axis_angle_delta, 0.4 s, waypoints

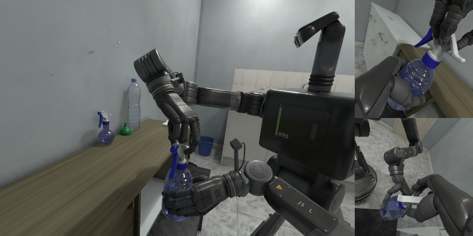R 502 -56 209, -1 0 -100, -40 92 0, 30, tips 15 24 124, 24 69 125, 6 70 125, -10 40 66, -21 39 60. L 506 -64 77, 44 -81 -38, -88 -48 0, 66, tips 16 -7 124, 21 -87 125, 4 -89 125, -13 -92 121, -28 -89 109. Camera 711 301 385, -46 -86 -24, -89 45 7

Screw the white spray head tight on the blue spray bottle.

right position: 0.0 0.0 0.0; rotation: -0.75 -0.44 -0.49 0.3; gripper: 2.3; thumb: 0.0 0.4 0.0; index: 0.0 -0.4 0.0; middle: 0.0 -0.5 0.0; ring: 0.0 0.0 0.0; little: 0.0 0.0 0.0
left position: 0.0 0.1 0.1; rotation: 1.00 0.03 -0.03 0.1; gripper: 5.2; thumb: 0.1 -4.4 -1.0; index: 0.0 2.4 -0.3; middle: 0.1 1.4 -0.2; ring: 0.0 0.6 0.0; little: 0.1 0.3 0.1
